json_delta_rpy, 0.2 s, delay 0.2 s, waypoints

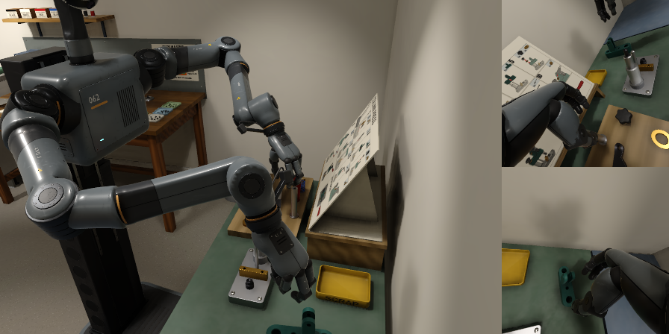R 706 -240 209, -17 22 -96, 86 -44 -25, 52, tips 17 13 124, 27 81 125, 6 82 124, -13 40 66. L 566 157 177, 1 1 -100, -87 49 0, 47, tips 16 -15 124, 26 -79 125, 6 -79 124, -13 -40 67. Base. Camera 866 -736 742, -36 80 -48, 92 39 -4

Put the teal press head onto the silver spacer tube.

{"right": {"position": {"x": 16.5, "y": 4.5, "z": -13.2}, "rotation": {"roll": -6.9, "pitch": -2.1, "yaw": -16.4}, "thumb": {"thumb_x": 0.1, "thumb_y": -0.3, "thumb_z": 0.0}, "index": {"index_x": 0.0, "index_y": -1.0, "index_z": 0.0}, "middle": {"middle_x": 0.0, "middle_y": 0.1, "middle_z": 0.0}}, "left": {"position": {"x": 0.1, "y": -0.2, "z": 0.4}, "rotation": {"roll": 0.2, "pitch": 0.1, "yaw": 0.6}, "thumb": {"thumb_x": 0.1, "thumb_y": 0.2, "thumb_z": 0.0}, "index": {"index_x": -0.4, "index_y": 0.7, "index_z": 0.0}, "middle": {"middle_x": 0.0, "middle_y": 0.1, "middle_z": 0.0}, "ring": {"ring_x": -0.2, "ring_y": 0.0, "ring_z": 0.1}}}
